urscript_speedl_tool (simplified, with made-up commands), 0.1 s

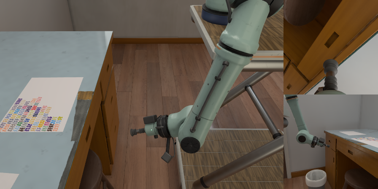R -38 539 494, -91 39 16, -37 -56 -74, 40. Camera 1280, -1 61 79, 100 1 0

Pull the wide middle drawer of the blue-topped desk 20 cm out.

speedl(in_tool([0.069, 0.024, 0.043, -0.57, -0.37, -0.08]), a=5)
rq_move(0)
